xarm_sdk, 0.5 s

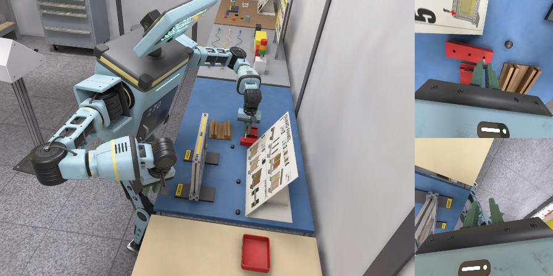R 319 -384 229, -30 0 -95, -47 -87 14, 24. L 422 291 83, 0 0 -100, -94 -33 -1, 8. Base. Camera 775 -950 1043, -33 71 -63, 88 46 6
right.set_servo_cartesian([318.5, -384.2, 229.3, 171.5, 15.1, -30.7])
right.set_gripper_position(187)
left.set_servo_cartesian([422.0, 291.3, 82.8, -179.7, 0.0, -70.9])
left.set_gripper_position(64)
base.move(0.0, 0.0, 0.0)

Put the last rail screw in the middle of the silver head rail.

right.set_servo_cartesian([318.5, -384.3, 229.3, 171.5, 15.1, -30.7])
left.set_servo_cartesian([412.0, 257.6, 177.7, -180.0, 0.1, -54.9])
left.set_gripper_position(2)
base.move(-0.1, 0.2, 0.0)
